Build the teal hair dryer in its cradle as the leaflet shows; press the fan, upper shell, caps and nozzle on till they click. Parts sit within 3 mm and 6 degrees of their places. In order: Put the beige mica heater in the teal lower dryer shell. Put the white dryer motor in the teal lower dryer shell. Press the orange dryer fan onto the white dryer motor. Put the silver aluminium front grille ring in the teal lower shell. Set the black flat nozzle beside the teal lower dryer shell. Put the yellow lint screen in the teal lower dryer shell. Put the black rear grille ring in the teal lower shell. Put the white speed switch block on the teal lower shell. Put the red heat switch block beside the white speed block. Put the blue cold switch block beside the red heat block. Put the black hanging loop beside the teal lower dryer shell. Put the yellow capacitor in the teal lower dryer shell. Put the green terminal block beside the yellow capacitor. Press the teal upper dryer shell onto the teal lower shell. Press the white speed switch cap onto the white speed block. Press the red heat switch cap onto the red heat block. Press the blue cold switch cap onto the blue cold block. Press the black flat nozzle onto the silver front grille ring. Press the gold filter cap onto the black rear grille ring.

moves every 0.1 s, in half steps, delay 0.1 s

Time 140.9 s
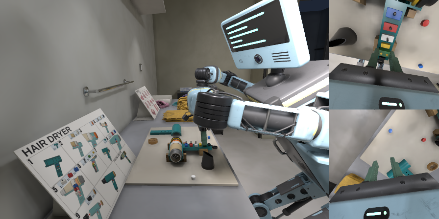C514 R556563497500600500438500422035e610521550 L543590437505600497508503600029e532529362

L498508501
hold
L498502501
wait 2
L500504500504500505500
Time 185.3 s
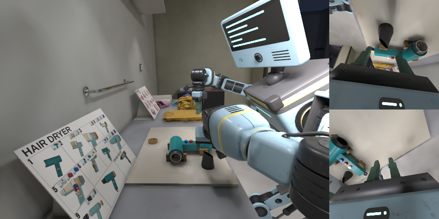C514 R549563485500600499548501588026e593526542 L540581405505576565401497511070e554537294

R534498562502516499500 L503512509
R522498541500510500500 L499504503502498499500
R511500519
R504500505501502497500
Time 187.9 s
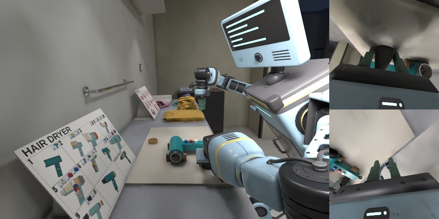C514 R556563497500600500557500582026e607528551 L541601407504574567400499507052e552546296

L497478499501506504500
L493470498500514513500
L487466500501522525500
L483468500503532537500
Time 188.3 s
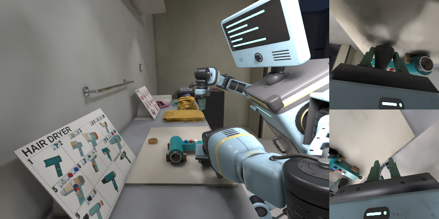C514 R556563497500600500557500582026e607528551 L539596407504574567401492515052e552544295

L480474499503542548500
L477480500502546552500e501488497
L475480501500546553500
L477482500500548553500
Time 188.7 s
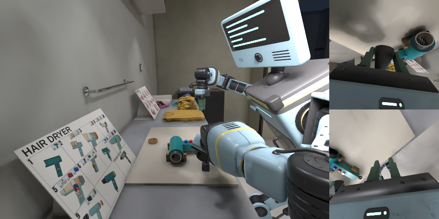C514 R556563497500600500557500582026e607528551 L535590407499573568420459543052e553542295

L477482500499548556500
L476484498499548556500
L476484498499548556500
L475484501497546555500e499492503
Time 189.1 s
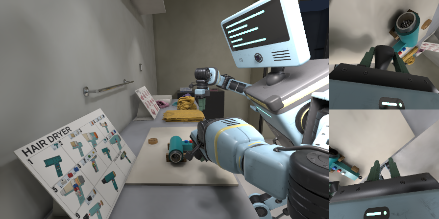C514 R556563497500600500557500582026e607528551 L530587407494572569463434565052e553541294

L475484501495546555500e498492501
L477484500495546555500e500494500
L476486498495546555500e501496502
L476484498494546558500
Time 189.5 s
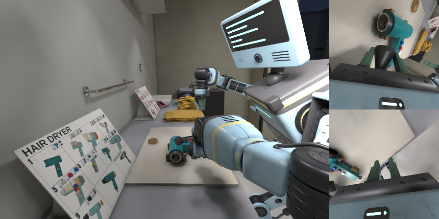C514 R555562497500600500557500582026e607528551 L524583407488571570516432572052e553540295

L477488500493546556500
L477488500491546557500
R499500498 L477488500491546557500
R499500485500496500500 L476488498489544555500
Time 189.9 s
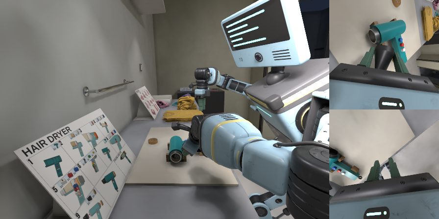C514 R555563497500600500557500582026e607528551 L519580407483569571565454561052e553540295

R494500466500492500500 L476490498489544555500e499490503
R488504438500484500500 L476490498489544555500e499492503
R483508413500478500500 L476490498487544556500
R480516394500474500500 L475490501485544559500
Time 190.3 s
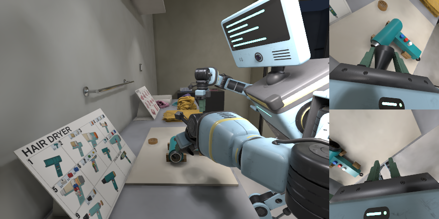C514 R554563487500600500550500587026e602526548 L514578407478567571593492536052e552539295

R479520386500472500500e414490434 L475490501485542559500
R479528384500470500500e415494425 L478494499486540554500
R479536386500470500500e419502419 L480502499486538550500
R480544388498472501500e427508418 L483520500487530541500
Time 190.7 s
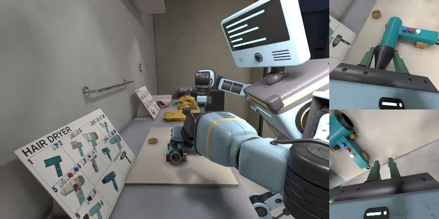C514 R549568463500600501530499595026e583525534 L509576407473564572594534505052e552539295

R480548394498474501500 L487540499491522529500
R482554411500476500500 L493556498495512517500
R486558428500480500500 L497564499498504507500
R492554454498488501500 L501554502
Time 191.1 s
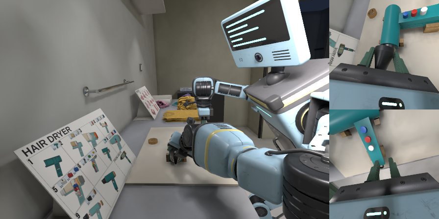C514 R545579442501600501512499599026e568528516 L507586407471563572585551489052e552543296

R495546476498494501500 L501536502
R499534492 L500518500e497498503
R499522498 Le498492501
R500514500e501500502
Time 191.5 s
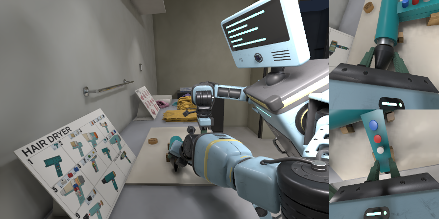C514 R544588437501600500507500600026e564534511 L507593407471563572585552489052e551545296

R501514502
hold
hold
hold
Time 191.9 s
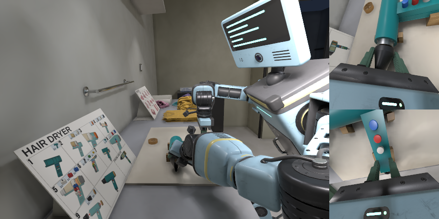C514 R544588437500600500507500600026e565533511 L507593407471563572585552489052e551545296

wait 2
L498500505510508498500
L497502510523516498500
L497502510530518500500
L496500508522512501500e511542494
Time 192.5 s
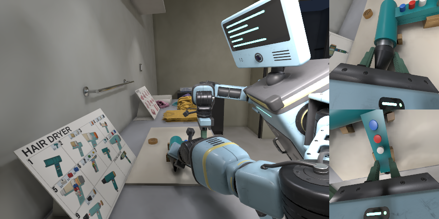C514 R544588437500600500507500600026e565533511 L507593408477555580585552488052e552547296

L496500508509506501500
L499500509
L499502509
L501506508
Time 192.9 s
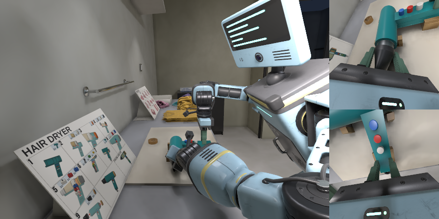C514 R544588437500600500508500600026e565533511 L506593409480550585584553489052e553552295

hold
L503506508
L503506508
L502506510504502499500
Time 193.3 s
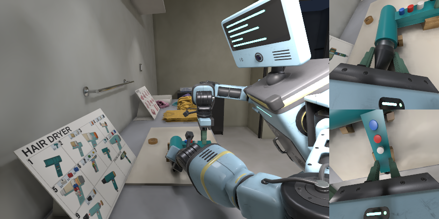C514 R544588437500600500508500600026e565533511 L506593409480549585584553489052e553552295

L500502511508502497500
L499500509508502499500
L499498509508502499500
L498498507506502500500
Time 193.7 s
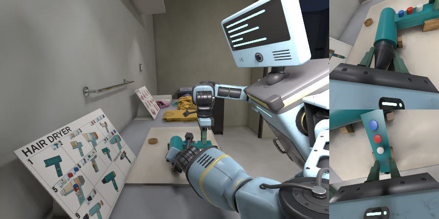C514 R544588437500600500508500600026e565533511 L506594410482545587584553490052e553555296

R498514501
L498498505502500499500
hold
hold
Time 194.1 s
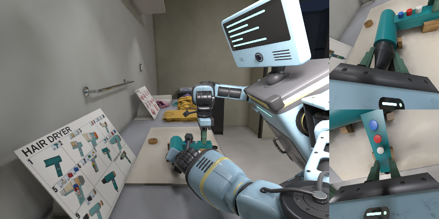C514 R544588437500600500508500600026e565533511 L506594411483544588585552491052e553557296

L500498511
L501498519501498502500
L501498525
L501498532
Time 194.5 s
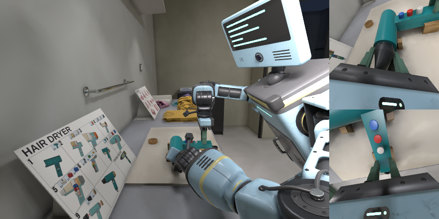C514 R544588437501600501508499600026e565533511 L506594412481544588585553492052e552556296

L502498533
L502498535
L504500533504502499500
L502500529
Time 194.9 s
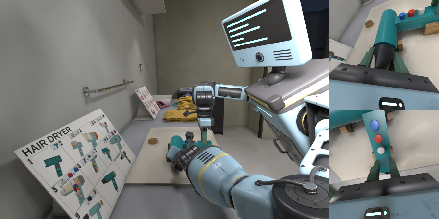C514 R544588436500600501508499600026e565533511 L507594413480545587584553492052e551554298

L501500521
L502500510
L501500502
L499500496
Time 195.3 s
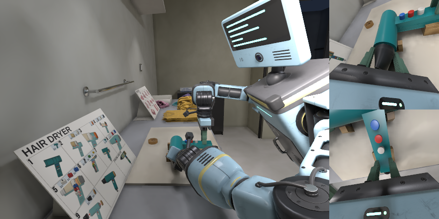C514 R544588437501600500507500600026e565533511 L507594413481544588585553492052e551555297

L498500494
L497500492
hold
hold
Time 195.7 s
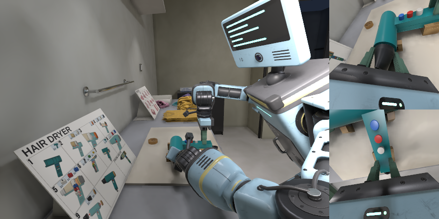C514 R544588436500600500507500600026e565533511 L507593413482543588585553492052e552557297

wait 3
R499508503 L497500499
R499502503 L498500501500500500516
R499500503
hold
L500502500
